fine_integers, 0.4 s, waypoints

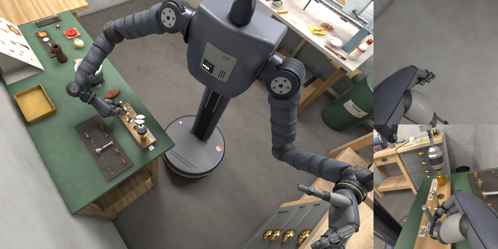R 340 -331 64, -68 35 -64, 46 89 -1, 0, tips 15 37 124, 16 57 125, 7 45 63, -11 42 56, -22 42 51. L 443 418 512, 53 -84 4, -82 -53 -23, 96, tips 15 12 123, 21 -106 124, 4 -106 125, -13 -107 122, -28 -104 102. Base. Camera 657 160 962, -44 -18 -88, -56 82 12
34023,-33113,6427,-5386,-22148,-2418,0,1473,3704,12437,1592,5719,12523,669,4477,6300,-1052,4219,5591,-2197,4152,5070,44301,41783,51198,15186,-10861,17987,9600,1503,1198,12309,2112,-10564,12424,397,-10617,12531,-1256,-10691,12154,-2815,-10436,10223,0,0,0

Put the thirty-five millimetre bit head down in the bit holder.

34040,-33183,5496,-5480,-22208,-2235,0,1594,4597,12127,1730,4822,12228,662,4489,6351,-1074,4242,5564,-2156,4151,5065,44284,41787,51201,15183,-10861,17989,9600,1502,1195,12310,2112,-10563,12425,397,-10616,12531,-1257,-10691,12154,-2815,-10435,10223,-1,-1,7
